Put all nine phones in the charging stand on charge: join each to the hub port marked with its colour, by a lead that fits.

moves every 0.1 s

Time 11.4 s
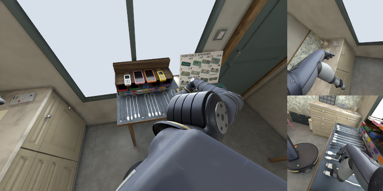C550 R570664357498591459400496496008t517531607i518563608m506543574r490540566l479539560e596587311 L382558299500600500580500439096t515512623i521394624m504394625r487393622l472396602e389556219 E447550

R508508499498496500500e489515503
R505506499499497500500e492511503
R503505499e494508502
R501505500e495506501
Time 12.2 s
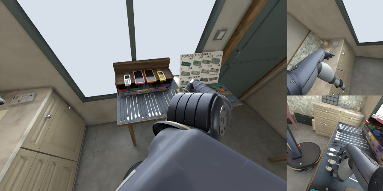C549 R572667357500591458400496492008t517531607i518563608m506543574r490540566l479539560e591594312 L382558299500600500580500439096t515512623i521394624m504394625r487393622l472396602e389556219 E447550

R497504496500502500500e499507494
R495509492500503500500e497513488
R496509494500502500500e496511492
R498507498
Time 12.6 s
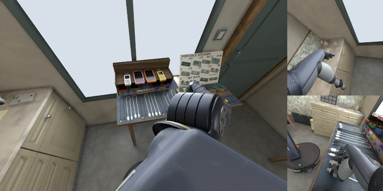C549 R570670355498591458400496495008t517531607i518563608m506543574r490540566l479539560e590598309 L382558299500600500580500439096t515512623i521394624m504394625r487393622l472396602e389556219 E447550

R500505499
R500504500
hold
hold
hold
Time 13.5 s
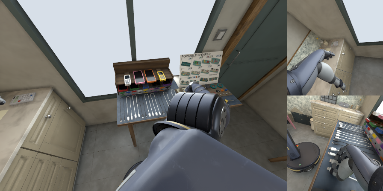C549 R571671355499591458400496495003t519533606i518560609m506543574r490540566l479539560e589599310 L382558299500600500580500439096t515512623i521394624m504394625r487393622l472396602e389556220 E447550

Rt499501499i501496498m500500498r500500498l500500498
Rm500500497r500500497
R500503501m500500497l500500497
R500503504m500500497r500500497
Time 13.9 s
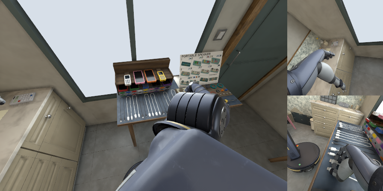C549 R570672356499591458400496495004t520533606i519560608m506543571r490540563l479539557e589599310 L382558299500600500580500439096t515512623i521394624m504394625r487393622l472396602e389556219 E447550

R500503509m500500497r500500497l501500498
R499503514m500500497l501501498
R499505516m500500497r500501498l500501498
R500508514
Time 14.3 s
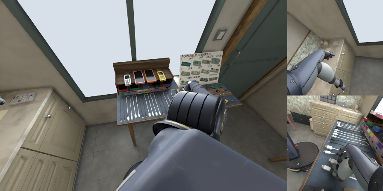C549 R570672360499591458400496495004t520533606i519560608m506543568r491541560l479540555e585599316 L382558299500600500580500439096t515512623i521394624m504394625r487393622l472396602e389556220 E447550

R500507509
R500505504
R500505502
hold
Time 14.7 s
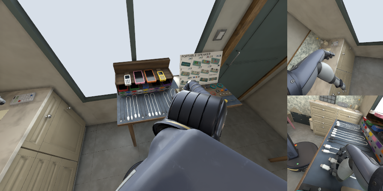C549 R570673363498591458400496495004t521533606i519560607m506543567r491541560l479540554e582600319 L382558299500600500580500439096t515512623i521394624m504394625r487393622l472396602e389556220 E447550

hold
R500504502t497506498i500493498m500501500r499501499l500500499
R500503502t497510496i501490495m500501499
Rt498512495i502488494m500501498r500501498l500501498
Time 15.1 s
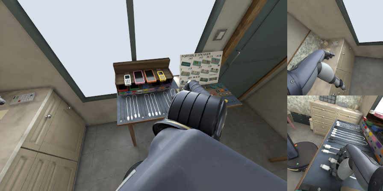C549 R570673363498591458400496495004t521533606i518559607m506544566r490542559l478540553e582600319 L382558299500600500580500439096t515512623i521394624m504394625r487393622l472396602e389556220 E447550

R501502501m500501498r500501498
Rm500500498r500501498l500501498
R500501501
R500499501
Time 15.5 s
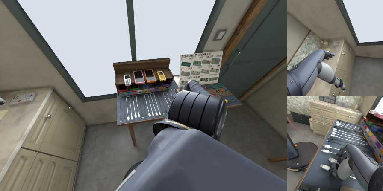C549 R570673362499591458400496495004t520533606i518560608m506545564r490543557l478542551e582600318 L382558299500600500580500439096t515512623i521394624m504394625r487393622l472396602e389556219 E447550

R500498500
R500497500t499510495i502489495m500501499r500500499
R500496500t499506497i502492496
R500495500i501493497
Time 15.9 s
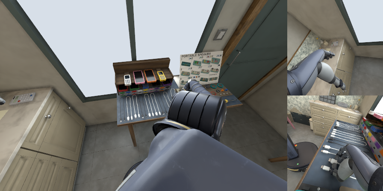C549 R570671362498591458400496495005t519533606i518560608m506545563r490543556l478542551e583599317 L382558299500600500580500439096t515512623i521394624m504394625r487393622l472396602e389556219 E447550

R500493500
R500490500
R500487500
R500483499
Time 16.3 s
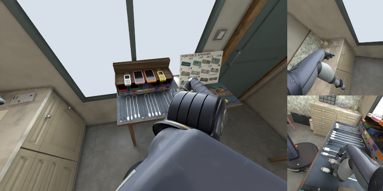C549 R570666362498591458400496495005t518533606i518560609m506546563r490543556l478542551e585598315 L382558299500600500580500439096t515512623i521394624m504394625r487393622l472396602e389556219 E447550

R500481499
R500483499
R500488500
R500494500
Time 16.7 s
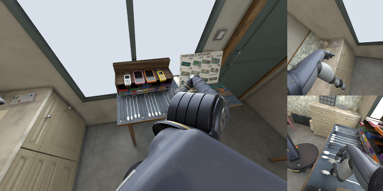C549 R570660362499591458400496495005t518533606i518560609m506546563r490543556l478542551e589596313 L382558299500600500580500439096t515512623i521394624m504394625r487393622l472396602e389556219 E447550

hold
hold
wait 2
R501499500
R501497502499501500500
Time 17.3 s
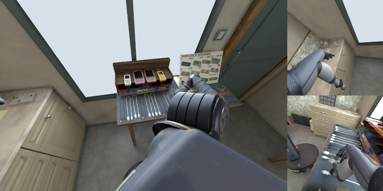C549 R570660362498591458400496495005t518533606i518560609m506546563r490543556l478542551e589596313 L382558299500600500580500439096t515512623i521394624m504394625r487393622l472396602e389556219 E447550

R502494504e503491505
R502490505e508483507
R501488505499501500500e509479508
R497486505499502500500e510476509
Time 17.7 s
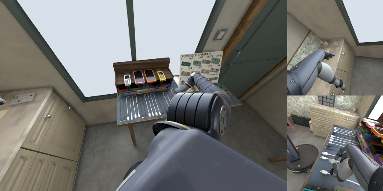C549 R570656364498590456400496496005t518533606i518560609m506546563r490543556l478542551e591590316 L382558299500600500580500439096t515512623i521394624m504394625r487393622l472396602e389556219 E447550

R494486504499502500500e510472509
R489487501499502500500e510471508
R484488498498502500500e509472505
R482491494498503501500e508473505
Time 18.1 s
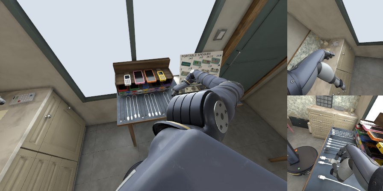C549 R566650365497589454400496499005t518533606i518560609m506546563r490543556l478542551e596577320 L382558299500600500580500439096t515512623i521394624m504394625r487393622l472396602e389556219 E447550

R484494493499503501500e506473505
R486497492499503500500e504474505
R485499491499504500500e503477504
R485501489499504501500e503481501
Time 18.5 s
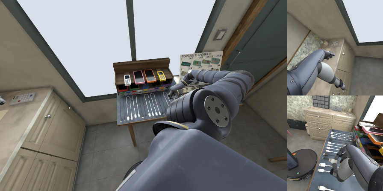C549 R559648361495588453400496505005t518533606i518560609m506546563r490543556l478542551e598566322 L382558299500600500580500439096t515512623i521394624m504394625r487393622l472396602e389556219 E447550

R485502487499504501500e502483502
R486503485499505501500e503483499
R487504485499505500500e503487498
R489504486499505500500e502489499
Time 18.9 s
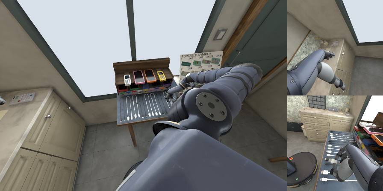C549 R553650356491587452401496511005t518533606i518560609m506546563r490543556l478542551e599559322 L382558299500600500580500439096t515512623i521394624m504394625r487393622l472396602e389556219 E447550

R491504488500505501500e502489498
R494504489500504501500e502493498
R496502492e501495499
R498501497500501500500
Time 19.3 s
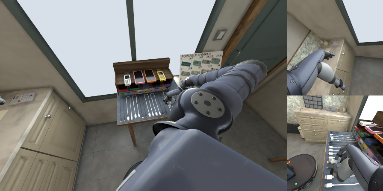C549 R549651350487587452402495517005t518533606i518560609m506546563r490543556l478542551e599556322 L382558299500600500580500439096t515512623i521394624m504394625r487393622l472396602e389556219 E447550

hold
hold
hold
hold
R501499500
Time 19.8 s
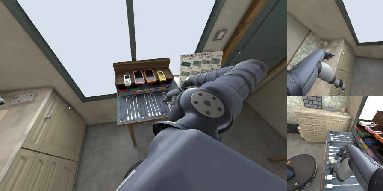C549 R549652350487587452402495518005t518533606i518560609m506546563r490543556l478542551e599556322 L382558299500600500580500439096t515512623i521394624m504394625r487393622l472396602e389556219 E447550

R503498502499499500500
R506496505499498499500
R508494509499498499500e494494509
R510493511498497499500e490492514
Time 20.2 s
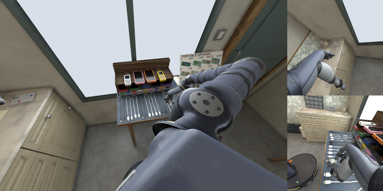C549 R551650353489587451401496515005t518533606i518560609m506546563r490543556l478542551e598555324 L382558299500600500580500439096t515512623i521394624m504394625r487393622l472396602e389556219 E447550

R510492512497496499500e488494516
R510491513497495499500e488496515
R510491513497494499500e486496517
R509491513497494498500e485496518
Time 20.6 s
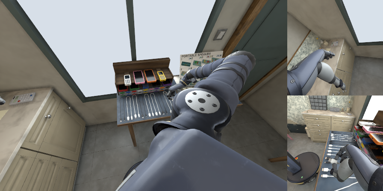C549 R557645359495584446400499507005t518533606i518560609m506546563r490543556l478542551e592552331 L382558299500600500580500439096t515512623i521394624m504394625r487393622l472396602e389556219 E447550

R507491513497494498500e485498517
R506491513497494498500e484501516
R505492513497494498500e484503515
R504493512497494498500
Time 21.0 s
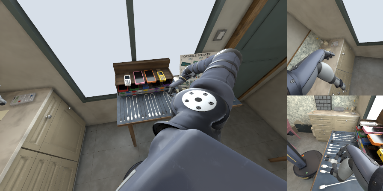C549 R560643365502582442400501498005t518533606i518560609m506546563r490543556l478542551e585553337 L382559299500600500580500439096t515512623i521394624m504394625r487393622l472396602e389556219 E447550

R503494511496493497500
R501495510496493497500
R500497509496493497500e486510509
R500498507496493497500
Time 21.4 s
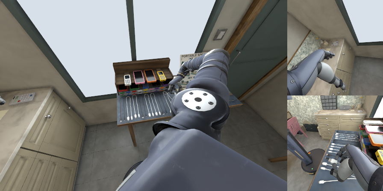C549 R561639369512578438401505487005t518533606i518560609m506546563r490543556l478542551e578555342 L382558299500600500580500439096t515512623i521394624m504394625r487393622l472396602e389555219 E447550

R500500505496493497500
R500502503496494497500
R500504500496495496500
R501505498496496496500
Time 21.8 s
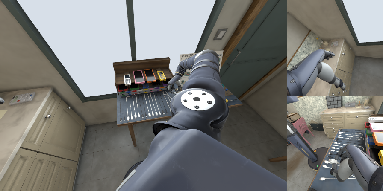C549 R561640370521573435403509479005t518533606i518560609m506546563r490543556l478542551e571558346 L382557299500600500580500439096t515512623i521394624m504394625r487393622l472396602e389555219 E447550

R504507496497497496500e496511500
R506508493497498496500e516527487
R510510490496499496500e517529485
R514511488496500495500e517525485
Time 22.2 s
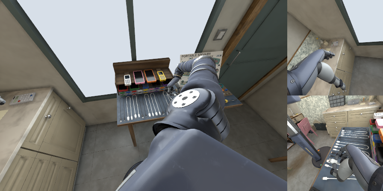C549 R561643368525570433404511475005t518533606i518560609m506546563r490543556l478542551e571564346 L382558299500600500580500439096t515512623i521394624m504394625r487393622l472396602e389556219 E447550

R520510486496502494500e518520485
R523510485496503494500e516516486
R522508485497504495500e514509490
R517506487498503497500e511504492
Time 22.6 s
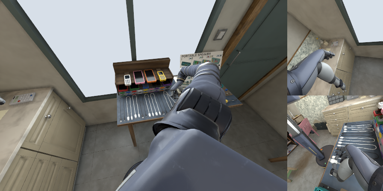C549 R569647362528564429404517478005t518533606i518560609m506546563r490543556l478542551e576570341 L382558299500600500580500439096t515512623i521394624m504394625r487393622l472396602e389556219 E447550

R510503491498502499500
R507502493498502499500
R506502495
R505501496500501499500
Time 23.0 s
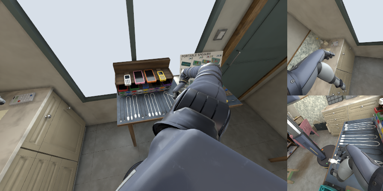C549 R572648359527563427404517479005t518533606i518560609m506546563r490543556l478542551e578570340 L382558299500600500580500439096t515512623i521394624m504394625r487393622l472396602e389556219 E447550

R504501497500501499500
hold
R500500499
hold
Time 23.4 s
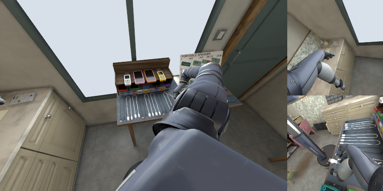C549 R573648358527562427404518480005t518533606i518560609m506546563r490543556l478542551e578569340 L382558299500600500580500439096t515512623i521394624m504394625r487393622l472396602e389556219 E447550

hold
hold
R501501500500503500500
R501504501500507501500
R500507502502514501500
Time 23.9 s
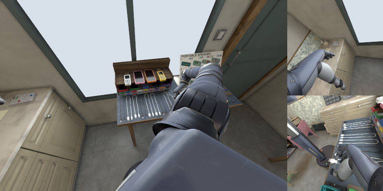C549 R573649358523563425403518485005t518533606i518560609m506546563r490543556l478542551e579571339 L382558299500600500580500439096t515512623i521394624m504394625r487393622l472396602e389556219 E447550

R500508504503521502500e509504492
R500505505503521502500e511502491
R501505503503518501500e510496493
R500504502503517500500e512493493
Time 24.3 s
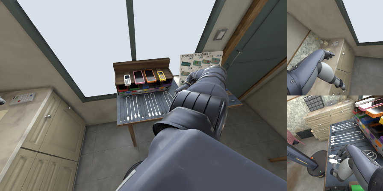C549 R572652360499566425402515515005t518533606i518560609m506546563r490543556l478542551e583571336 L382558299500600500580500439096t515512623i521394624m504394625r487393622l472396602e389556219 E447550

R499504502503517500500e515496490
R499505503503518501500e518499483
R500505504503519501500e520501479
R500505504503521500500e522499476
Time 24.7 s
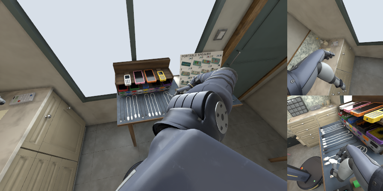C549 R571654362478569431410514542005t518533606i518560609m506546563r490543556l478542551e590570329 L382558299500600500580500439096t515512623i521394624m504394625r487393622l472396602e389556219 E447550

R499506505504525499500e525498472
R499506506505529499500e529501461
R499506507505531499500e528506454
R499506507505532498500t501507497i502491496e525512447
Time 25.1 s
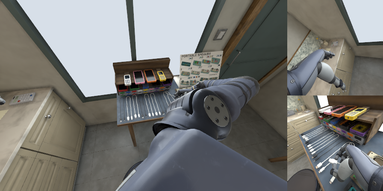C550 R570657365457573447431512572005t518533606i518560609m506546563r490543556l478542551e602570313 L382558299500600500580500439096t515512623i521394624m504394625r487393622l472396602e389556219 E447550

R499505508505532497500t501509496i502490495e520517445
R498505508505532497500t501510495i502489494e514517448
R497506508504532497500t501511494i502489493e508514455
R496506508503530496500t501513494i502488493e504511464
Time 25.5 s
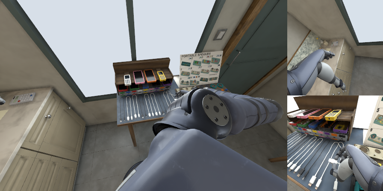C549 R569660369441577477474508596005t518533606i518559609m506546563r490543556l478542551e608577292 L382558299500600500580500439096t515512623i521394624m504394625r487393622l472396602e389556219 E447550

R496504507503524497500e502508476
R497502506502517498500e501505486
R498503505501514498500t501509496i502491495e500503492
R498503505501514498500t500506497i501494496e500502494
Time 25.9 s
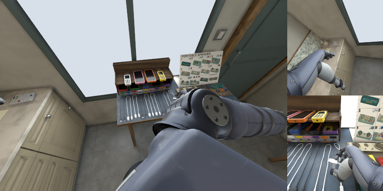C549 R568661373441580500507506600005t518533607i518559609m506546563r490543556l478542551e609579284 L382558299500600500580500439096t515512623i521394624m504394625r487393622l472396602e389556219 E447550

R497503504500513498500e499503495
R497502503500510498500e499504496
R497501503501508499500
R498501503501509499500
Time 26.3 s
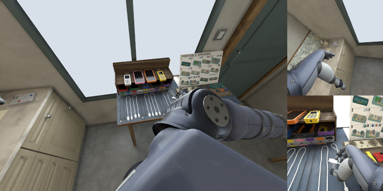C549 R567662376444582511525504597005t518533606i518560608m506546563r490543556l478542551e608581281 L382558299500600500580500439096t515512623i521394624m504394625r487393622l472396602e389556219 E447550

R498501504500509499500e485535477
R500501503500509498500e482533481
R499501503500509498500
R498502504500511498500
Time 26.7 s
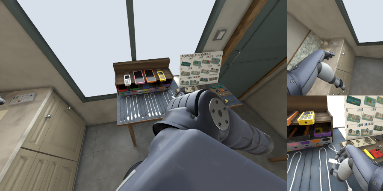C549 R566663378448583519539503592005t518533606i518560608m506546563r490543556l478542551e601597272 L382558299500600500580500439096t515512623i521394624m504394625r487393622l472396602e389556219 E447550

R495503508500518497500
R494504512500527495500
R492504514499531495500t501507497i502492497
R491504515498532495500t501508496i502491496e431544513
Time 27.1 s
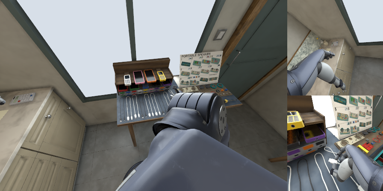C549 R564665383462586535569501572005t518533606i518559608m506546563r490543556l478542551e576621268 L382558299500600500580500439096t515512623i521394624m504394625r487393622l472396602e389556219 E447550

R491505515498531495500t501510495i502490495e449527524
R491505516497530495500t501511495i501489494e469514532
R493503515497527496500t501512494i502488493e478508535
R494501513498522496500t501513494e475506532
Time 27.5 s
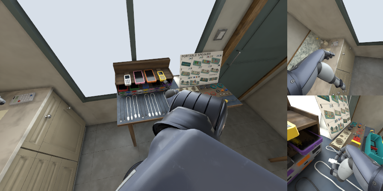C549 R562666389483588543592498539005t518533607i518559609m506546563r490543556l478542551e559629280 L382558299500600500580500439096t515512623i521394624m504394625r487393622l472396602e389556219 E447550

R494501511498516497500e476505526
R495501509499512498500t501511495i500489494
R497500508499507499500t500507497i499493496
R498500508t501506497i500494497
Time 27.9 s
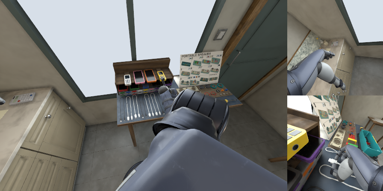C549 R560667394497590544599496516004t518533607i518559609m506546563r490543556l478542551e551630289 L382558299500600500580500439096t515512623i521394624m504394625r487393622l472396602e389556219 E447550

R499500507
R499500505500500500500
R499500503
hold
